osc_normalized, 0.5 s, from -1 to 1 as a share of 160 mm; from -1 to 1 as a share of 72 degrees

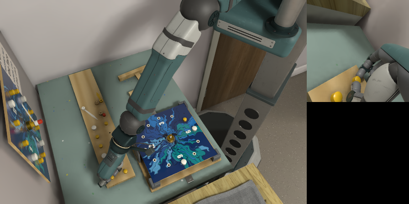R 177 701 7, 7 4 -100, 10 99 5, 2, tips 18 34 105, 19 58 107, 7 43 65. Base. Camera -119 861 840, 35 -48 -80, -81 -59 -1

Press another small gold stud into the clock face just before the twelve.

[-0.003, -0.004, 0.096, 0.000, 0.000, 0.000, 1.00, 0.000, -0.016, 0.011, -0.007, 0.023, 0.011, 0.000, 0.005, 0.007, 0.000, 0.000, 0.000]
